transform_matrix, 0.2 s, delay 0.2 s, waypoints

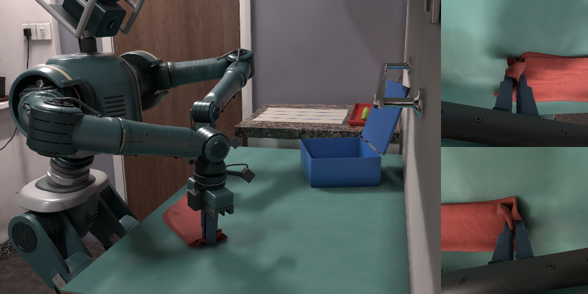R 432 -224 15, -9 8 -99, 79 -60 -12, 5. L 310 56 15, -1 -13 -99, -12 -98 13, 7. Base. Camera 800 -1139 469, -33 91 -25, 94 33 -4
right matrix: 0.604 0.792 -0.090 0.432 0.797 -0.599 0.077 -0.224 0.007 -0.118 -0.993 0.015; gripper: 0.005
left matrix: 0.992 -0.123 -0.014 0.310 -0.124 -0.984 -0.130 0.056 0.002 0.131 -0.991 0.015; gripper: 0.007
base: 0.000 0.000 0.000

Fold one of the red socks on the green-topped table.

right matrix: 0.699 0.709 -0.091 0.432 0.715 -0.691 0.106 -0.224 0.012 -0.139 -0.990 0.019; gripper: 0.004
left matrix: 1.000 -0.002 -0.002 0.310 -0.002 -0.987 -0.158 0.056 -0.002 0.158 -0.987 0.019
base: -0.001 0.000 0.000
